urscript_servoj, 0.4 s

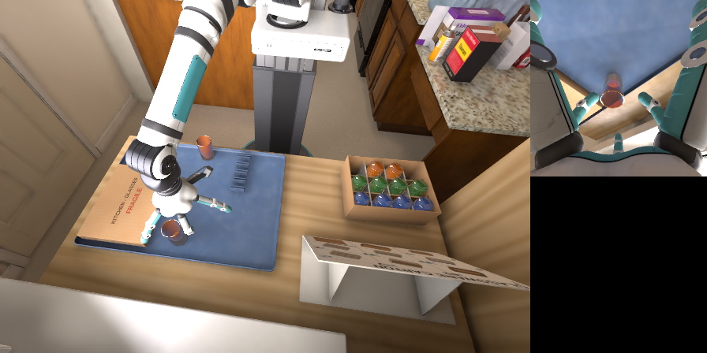R joints 17 66 57 0 56 -12, 730 -200 934, 0 1 -100, 100 -9 0, 158, tips 0 -118 127, 111 -36 129, 25 35 147, -69 95 129, -41 -13 146. Torso joints 806. Base. Camera 986 47 1552, -56 -6 -83, -14 99 2
servoj([0.2925, 1.1604, 0.9965, 0.0072, 0.9860, -0.2082])
rq_move(0)
set_thumb([0.000, -0.118, 0.127])
set_index([0.111, -0.036, 0.129])
set_middle([0.025, 0.035, 0.147])
set_ring([-0.069, 0.095, 0.129])
set_little([-0.041, -0.013, 0.146])
set_torso([0.806])
set_base([0.000, 0.000, 0.0000])

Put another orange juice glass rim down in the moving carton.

servoj([0.3365, 1.2840, 0.7558, 0.0018, 1.0966, -0.2317])
set_index([0.111, -0.036, 0.130])
set_little([-0.041, -0.013, 0.147])
set_base([0.000, 0.000, 0.0001])
